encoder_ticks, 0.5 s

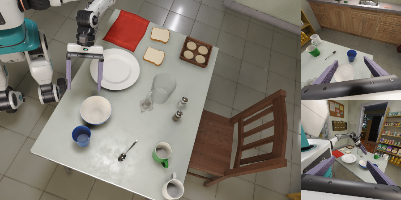R joints 57 33 -6 124 -62 86 -2, 309 -58 438, -7 95 -30, 100 5 -8, 128. L joints 99 96 -79 129 87 -62 -150, 464 354 273, 70 -20 -69, -16 -98 13, 103. Torso joints 289. Camera 943 345 1134, -38 26 -89, 28 95 16
2697,2421,1982,3457,1342,3026,2024,128,3171,3142,1150,3514,3039,1347,343,103,289

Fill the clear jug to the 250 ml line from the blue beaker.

2697,2421,1982,3457,1344,3026,2024,128,3098,2966,1016,3369,2924,1422,286,103,289
